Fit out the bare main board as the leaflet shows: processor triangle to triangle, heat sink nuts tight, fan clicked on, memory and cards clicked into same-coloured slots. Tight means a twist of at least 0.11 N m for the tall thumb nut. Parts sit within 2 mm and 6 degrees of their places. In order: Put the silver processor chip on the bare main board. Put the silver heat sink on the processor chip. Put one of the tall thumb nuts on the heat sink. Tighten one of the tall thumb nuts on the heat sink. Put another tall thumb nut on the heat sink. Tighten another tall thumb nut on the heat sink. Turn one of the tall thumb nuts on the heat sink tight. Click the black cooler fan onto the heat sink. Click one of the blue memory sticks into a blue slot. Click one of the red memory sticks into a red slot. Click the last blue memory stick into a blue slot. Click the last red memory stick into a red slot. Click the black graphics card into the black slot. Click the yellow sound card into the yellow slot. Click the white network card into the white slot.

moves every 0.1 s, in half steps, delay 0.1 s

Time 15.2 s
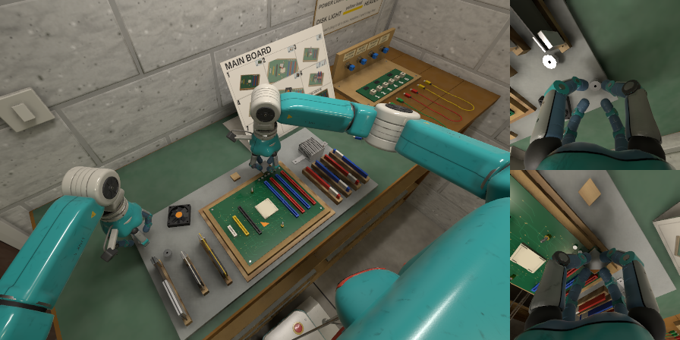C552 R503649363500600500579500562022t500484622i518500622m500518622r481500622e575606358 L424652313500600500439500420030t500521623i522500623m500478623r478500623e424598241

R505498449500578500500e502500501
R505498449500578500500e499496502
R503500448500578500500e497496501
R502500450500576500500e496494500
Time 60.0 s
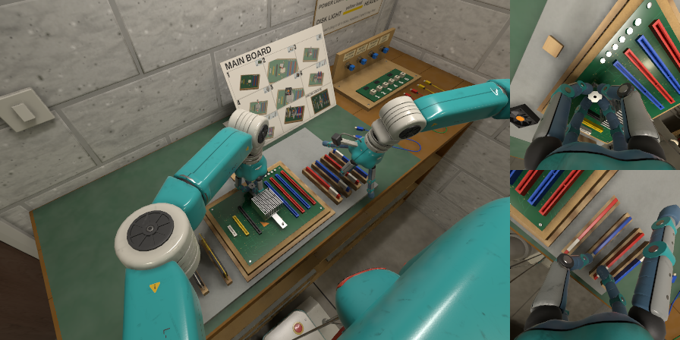C552 R559645356474596510575514564013t500486623i595500610m500513623r410500614e645586358 L494650349501600501588498547014t500514622i513500623m500487622r486500622e466589282

L501498498501614503500t500493496
L501498498499614502500t500491495i487500493m500513493r512500494
L501498498500614500500t500492495m500512493
L501498498500614500500t500491495i486500492m500514492r513500493
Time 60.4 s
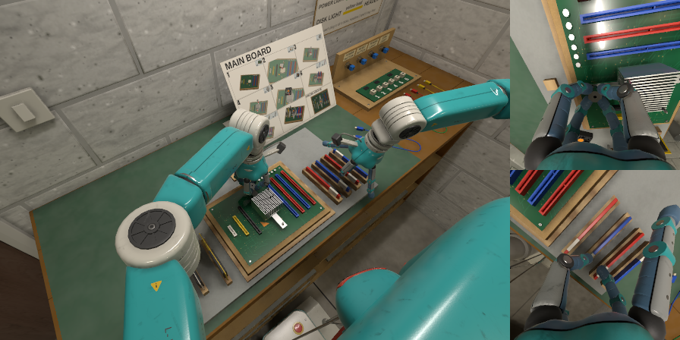C552 R559645356474596510575514564013t500486623i595500610m500513623r410500614e645586358 L494650349501600501593500464014t500513622i513500623m500486623r486500622e466588282

L501498498500616500500t500490495i484500491m500515492r515500492
L501496498500616500500t500489494m500516491r516500491
L501496498502614501500e498508499
L500498500502614501500
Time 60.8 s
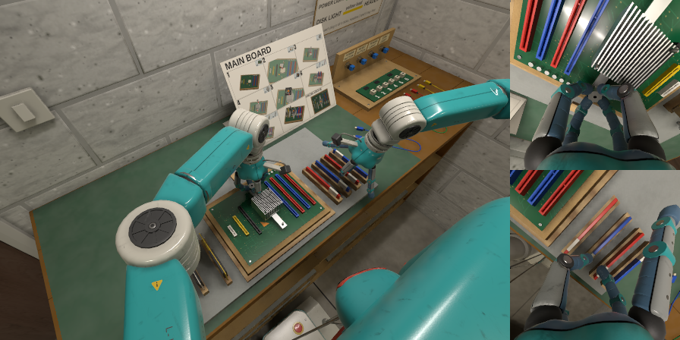C552 R559645356474596510575514564013t500486623i595500610m500513623r410500614e645586358 L494650349501600500533500406013t500513622i513500622m500487622r486500622e467588282

L500498500500588500500
L501496498500544500500t500490495i485500492m500514493r514500493
Lt500492496i487500493m500512494r512500494
Lt500493496i489500494m500510495r510500495
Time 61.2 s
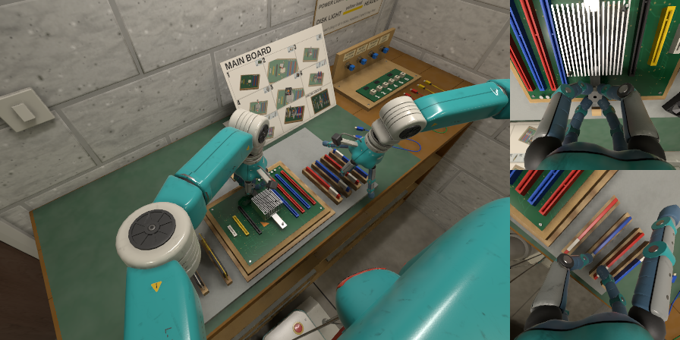C552 R559645356474596510575514564013t500486623i595500610m500513623r410500614e645586358 L494650349501600501483501402013t500513622i513500622m500487622r486500622e466589282

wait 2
Lt500494497i491500496m500508496r508500496
L500494500t500498499i497500499m500503499r503500499
L500492500t500501500i501500500m500499500r499500500
L501488498t500502500i502500500m500498500r498500500
L501482498t500503500i503500500m500497500r497500500
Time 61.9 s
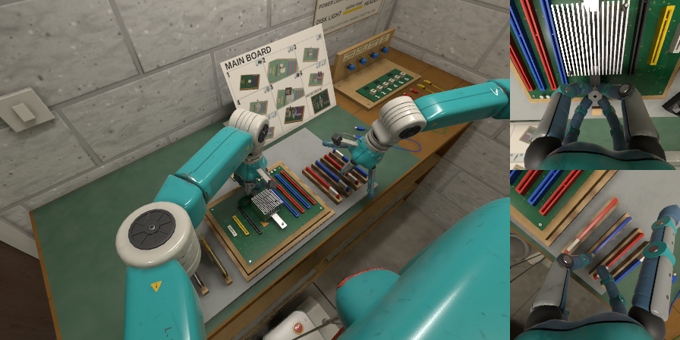C552 R559645356474596510575514564013t500486623i595500610m500513623r410500614e645586358 L494649349501600500483501401016t500515623i515500623m500485623r485500622e466589282

L499478497500496500500t500499500i499500500m500500499r500500499
L493476491502478497500t500504500i505500500m500495500r496500500
L485478486504456493500i505500500r496500501
L477486480505440491500t500505500m500495501r495500501
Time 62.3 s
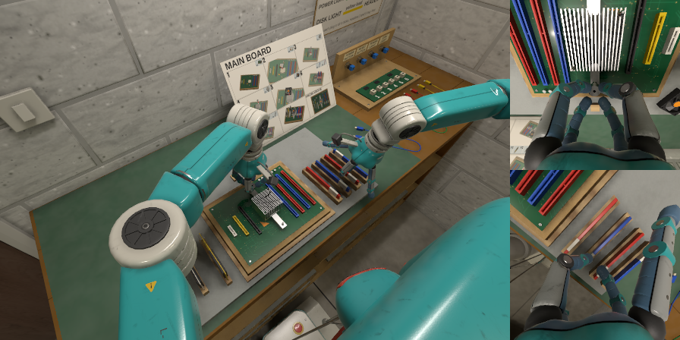C552 R559645356474596510575514564013t500486623i595500610m500513623r410500614e645586358 L494645348502600501490501401020t500517623i516500623m500484622r483500622e464587281

L475494476506430490500i503500500
L475496476507428488500
L475496476505426487500
L476496474505426487500
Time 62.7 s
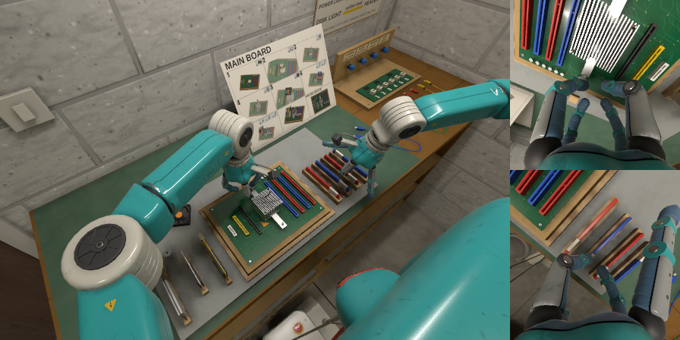C552 R559645356474596510575514564013t500486623i595500610m500513623r410500614e645586358 L488644344507599508538505408029t500521623i521500623m500479623r479500623e452587275

L474496473507426488500
L473494475507426488500
L475496476505424487500
L478496475505424487500
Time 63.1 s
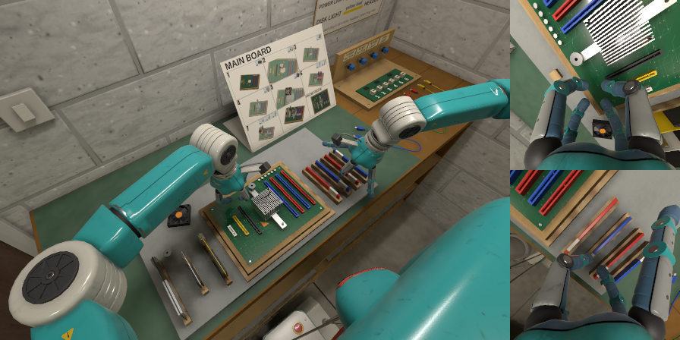C552 R559645355474596510575514564013t500486623i595500610m500513623r410500614e645586358 L482643339510598518582503443029t500521623i521500623m500479623r479500623e441589267

L478496475506426490500
L475496476506426490500
L475498476505426487500
L475498476504426489500
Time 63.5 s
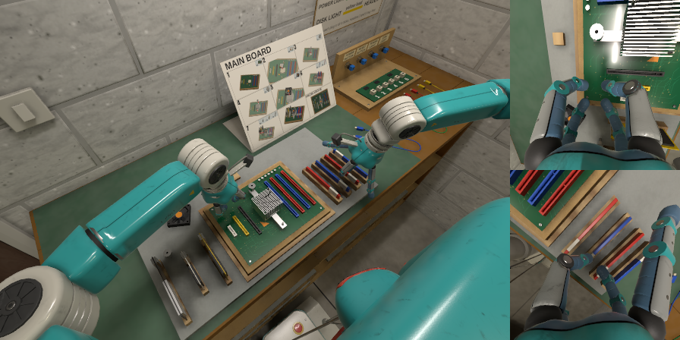C552 R559645356474596510575514564013t500486623i595500610m500513623r410500614e645586358 L477643334506596527600496495029t500521623i521500623m500479623r479500623e434590259

L475496476504424489500e485516477
L477496477504424489500
L477498477504426489500
L477498477503426490500
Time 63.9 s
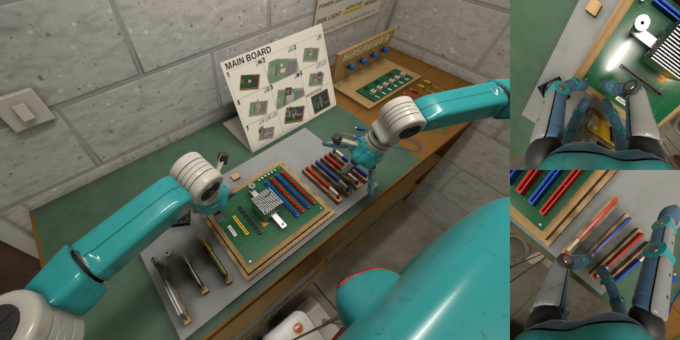C552 R559645356474596510575514564013t500486623i595500610m500513623r410500614e645586358 L471643329498595531586486549029t500521623i521500623m500479623r479500623e430593254

L477498477503424490500
L477498477503424490500
L477500477502426489500
L476500478502426489500
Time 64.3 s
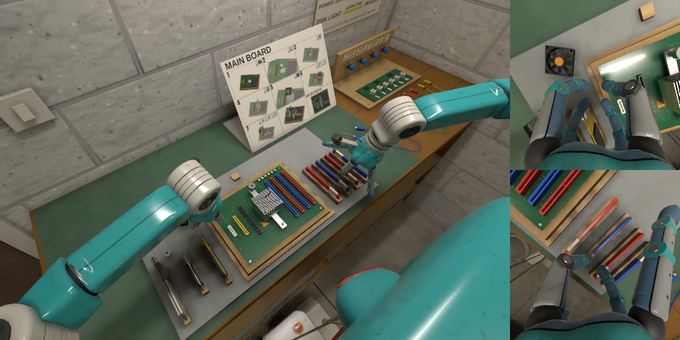C552 R559645356474596510575514564013t500486623i595500610m500513623r410500614e645586358 L465643325488595529545479587029t500521623i521500623m500479623r479500623e429595251

L476500478502426489500
L476500478502426489500
L474500477502424489500
L474500477502424489500
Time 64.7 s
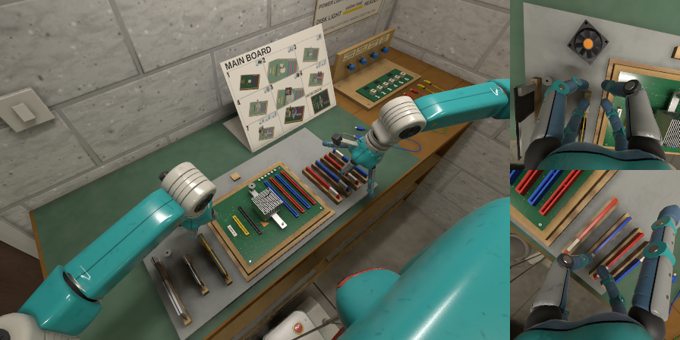C552 R559645356474596510575514564013t500486623i595500610m500513623r410500614e645586358 L460644320482596522491476597029t500521623i521500623m500479623r479500623e428598249

L476502478502426489500
L476502478502426489500
L475502476500426488500e493498489
L475502476500426488500e489490487
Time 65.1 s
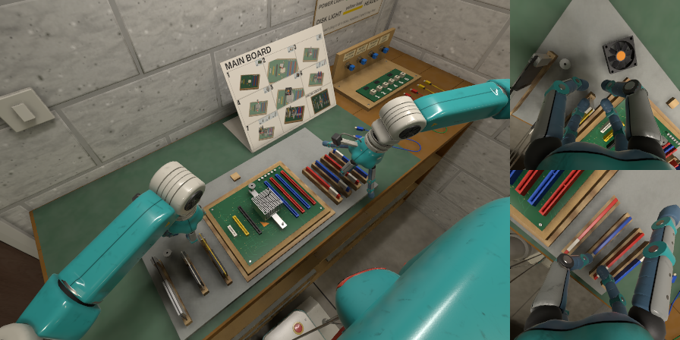C552 R559645356474596510575514564013t500486623i595500610m500513623r410500614e645586358 L454645315480597512438478576029t500521623i521500623m500479623r479500623e428602247

L476500478500426488500e488480488
L474500477500426488500e489488484
L474500477502426489500e491502480
L474506477500426488500
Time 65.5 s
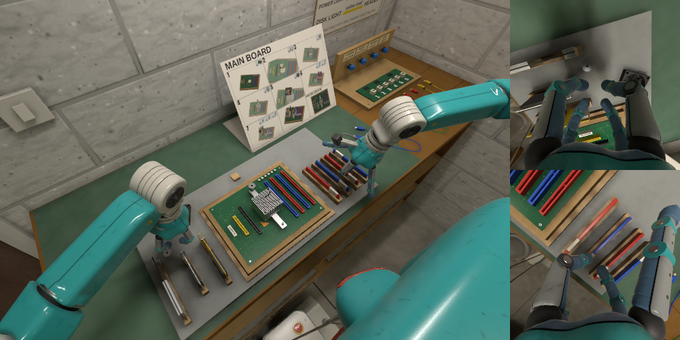C552 R559645356474596510575514564013t500486623i595500610m500513623r410500614e645586358 L448645310486599502406486531029t500521623i521500623m500479623r479500623e425599244

L476512478500430488500
L482526483500448493500
L490534489499470497500
L498524496501486498500
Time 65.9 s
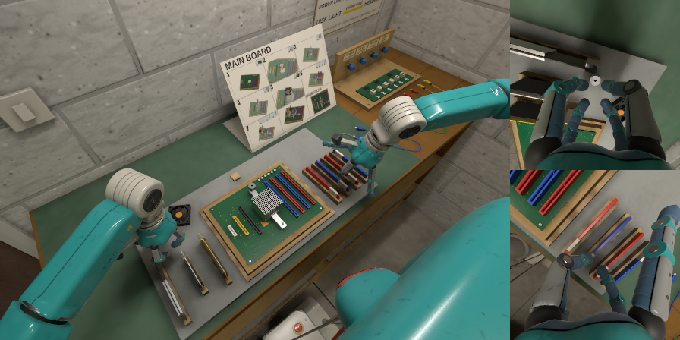C552 R559645355474596510575514564013t500486623i595500610m500513623r410500614e645586358 L443649306494600497402493482029t500521623i521500623m500479623r479500623e424602239

hold
L501498498
hold
L501498498
L498508499
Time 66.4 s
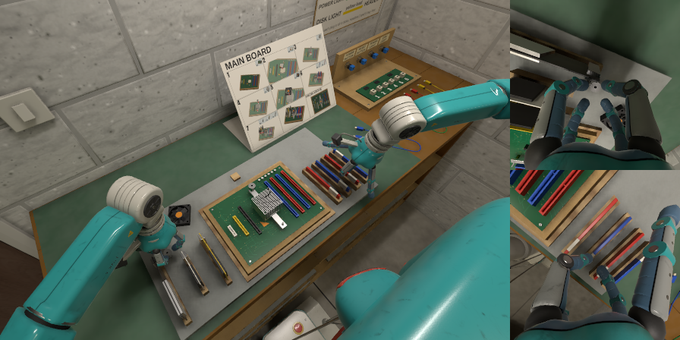C552 R559645355474596510575514564013t500486623i595500610m500513623r410500614e645586358 L443653305495600497403494476029t500521623i521500623m500479623r479500623e424604238

L498520499
L500524500
L500520500
L501514498
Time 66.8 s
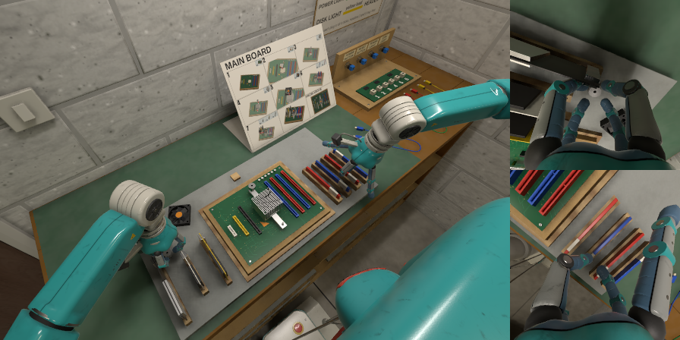C552 R559645355474596510575514564013t500486623i595500610m500513623r410500614e645586358 L442656305495600496403494476029t500521623i521500623m500479623r479500623e425606238

L501508498t500497500i496500500m500504500r504500500
L501504498t500489500i489500500m500510500r511500500
Lt500497499i495500498m500505498r505500498
Lt500499501i498500500m500503500r502500500
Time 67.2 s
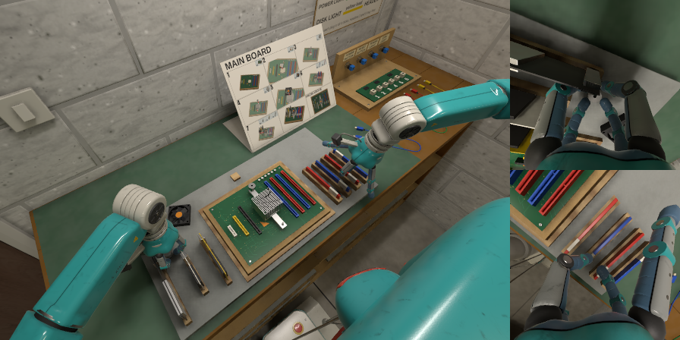C552 R559645355474596510575514564013t500486623i595500610m500513623r410500614e645586358 L442659305495600497403494476022t500518623i518500623m500482623r482500623e425607237

Lt500499500i497500499m500503499r503500499
Lt500493498i491500497m500509497r509500497
Lt500489495i485500493m500515493r515500493
L500490500t500489494i484500491m500516491r516500491
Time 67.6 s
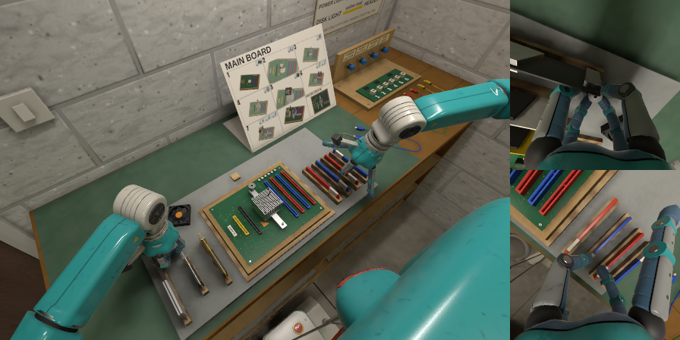C552 R559645356474596510575514564013t500486623i595500610m500513623r410500614e645586358 L442659305495600497403494476016t500515623i514500623m500486623r485500623e425607237

L501482498
L501474498i485500492m500515492r515500492
L501464498
L503444499
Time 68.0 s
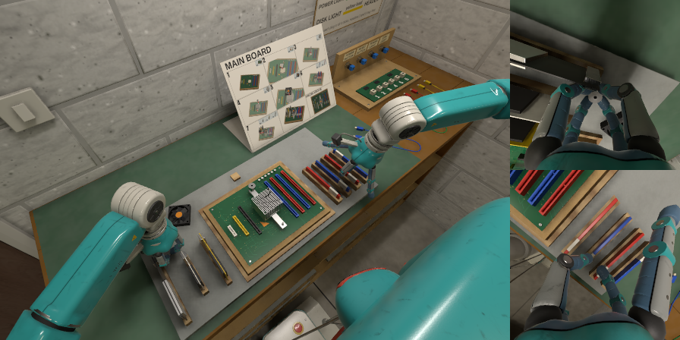C552 R559645356474596510575514564013t500486623i595500610m500513623r410500614e645586358 L442656305495600497403494476013t500514622i513500622m500487622r486500622e425606237

L512430503e493456512
L543436509498498499500e500454528
L574452516499496497500e511460544
L594470521501496498500e520470552
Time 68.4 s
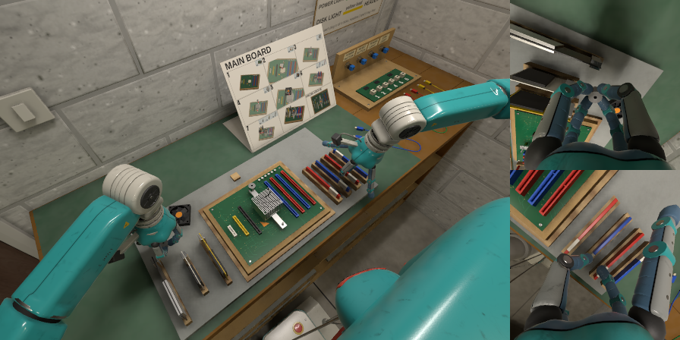C552 R559645355474596510575514564013t500486623i595500610m500513623r410500614e645586358 L446644306495600497403495476014t500514622i513500622m500487622r486500622e424598241

L601482525503494499500e529486557
L604492525502494497500
L604494525502496497500
L604496525502496497500
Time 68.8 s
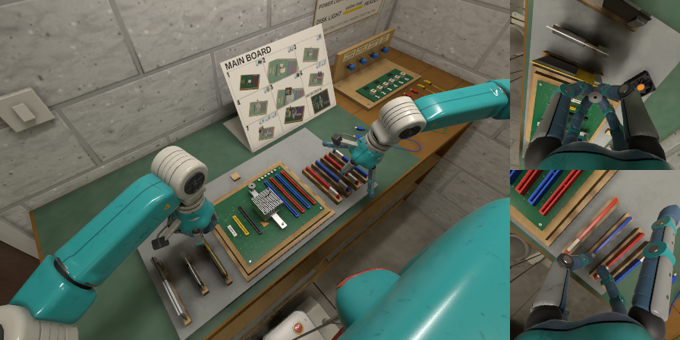C552 R559645355474596510575514564013t500486623i595500610m500513623r410500614e645586358 L468640312497600497404496472013t500514622i513500622m500487622r486500622e430595253

L604498525504494498500
L604500525504494498500
L604502525501494498500
L604506525501494498500
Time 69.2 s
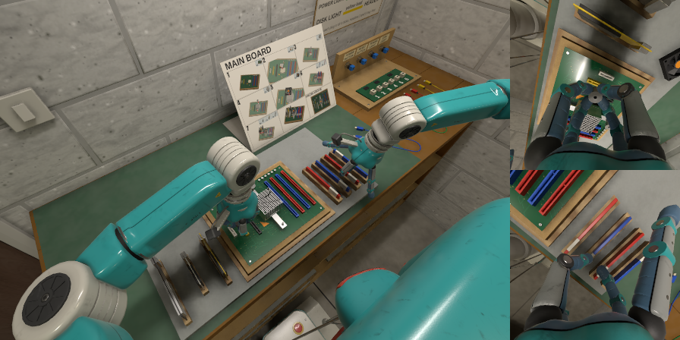C552 R559645356474596510575514564013t500486623i595500610m500513623r410500614e645586358 L491640317499600499405499468013t500514622i513500622m500487622r486500622e442596266

L600508524504494498500
L576514517
L548520510501498498500
L523514504
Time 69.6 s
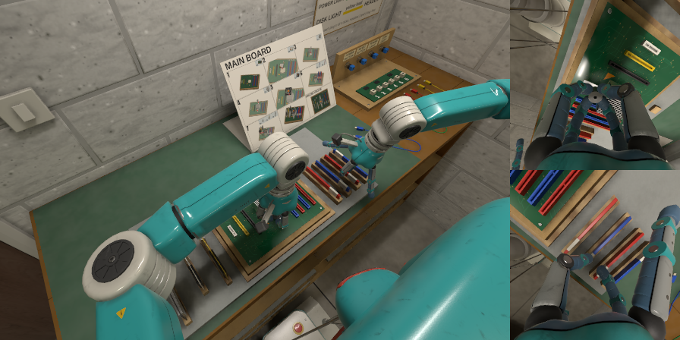C552 R559645356474596510575514564013t500486623i595500610m500513623r410500614e645586358 L511643322500600500407500464013t500514622i513500622m500487622r486500622e456597276

L506504501
hold
hold
hold
L502504497
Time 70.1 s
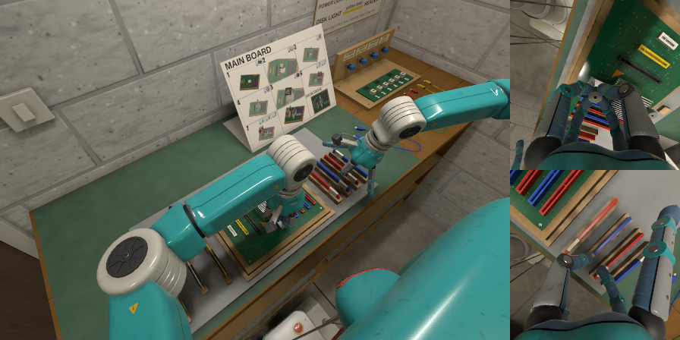C552 R559645355474596510575514564013t500486623i595500610m500513623r410500614e645586358 L514645323501600500407501464013t500514622i513500622m500487622r486500622e458599277

L505508496
L505508496
L502506497
L501504498
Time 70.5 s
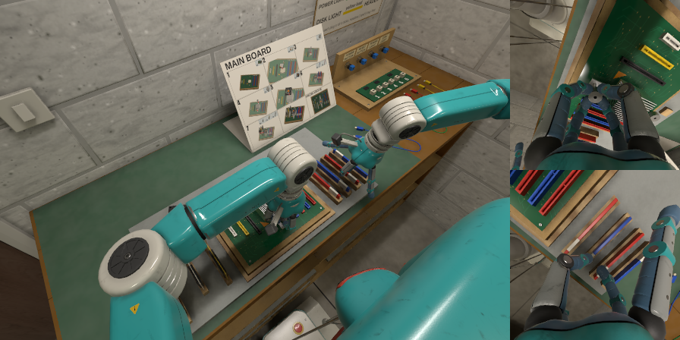C552 R559645356474596510575514564013t500486623i595500610m500513623r410500614e645586358 L514647323501600500407501464013t500514622i513500622m500487622r486500622e459600276

L501502498
L501502498
L502502501
L502502501
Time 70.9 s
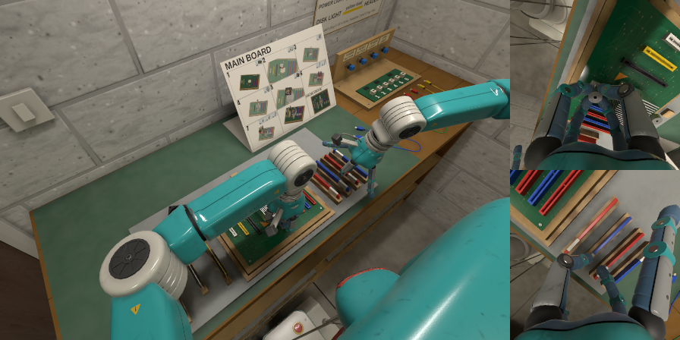C552 R559645356474596510575514564013t500486623i595500610m500513623r410500614e645586358 L514648322501600500407501464013t500514622i513500622m500487622r486500622e459600276

L501504498
L501506498
L500506500
hold
